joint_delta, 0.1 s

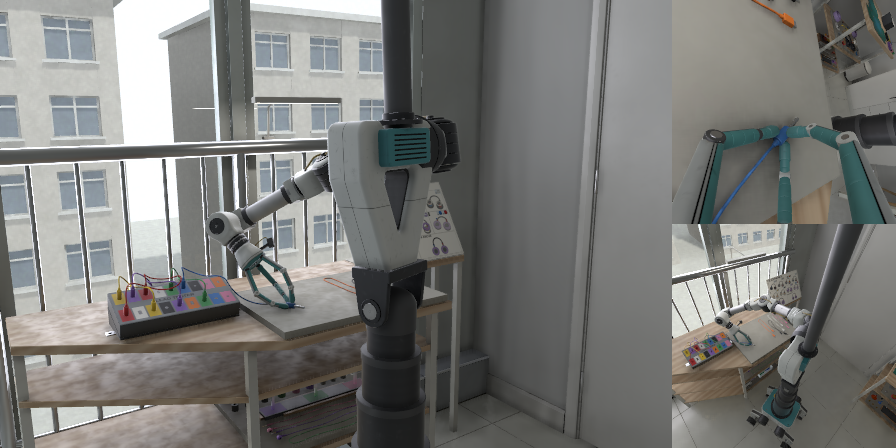R joints 83 17 -118 49 -65 106 73, 463 -157 37, -70 -20 -69, -57 74 36, 13, tips 0 -14 199, 9 5 199, -12 8 199. Torso joints 344. Base. Camera -628 870 533, 65 -74 -18, -75 -66 -1

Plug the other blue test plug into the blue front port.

R500500500500500500500487t500505498i497498498m504496498 B500500500
